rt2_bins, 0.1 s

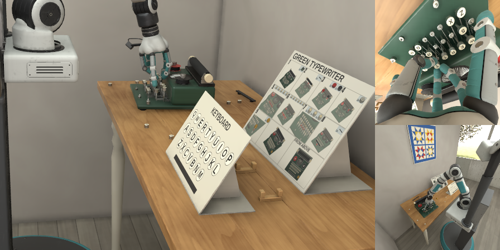R 477 203 92, 26 -3 -97, 96 -8 26, 11, tips 0 -14 146, 101 -33 139, 7 10 147, -8 11 147, -97 -32 141. Base. Camera 26 -1667 580, 27 90 -33, 96 -27 7

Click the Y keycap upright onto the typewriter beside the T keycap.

0 128 128 128 128 128 128 255 128 128 128 128 128 128 128 128 128 128 128 128 128 128 128 128 128 128
